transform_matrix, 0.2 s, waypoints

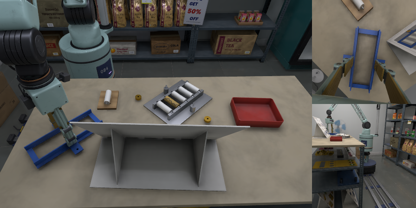R 475 -535 891, 0 0 -100, 98 -22 -1, 83. Base. Camera 997 -743 1495, -38 59 -71, 84 55 1
matrix: 0.221 0.975 -0.005 0.475 0.975 -0.221 0.002 -0.535 0.001 -0.005 -1.000 0.891; gripper: 0.083
base: 0.000 0.000 0.000

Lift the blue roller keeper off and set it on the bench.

matrix: 0.220 0.975 -0.002 0.476 0.975 -0.220 -0.003 -0.535 -0.003 -0.001 -1.000 0.883; gripper: 0.076
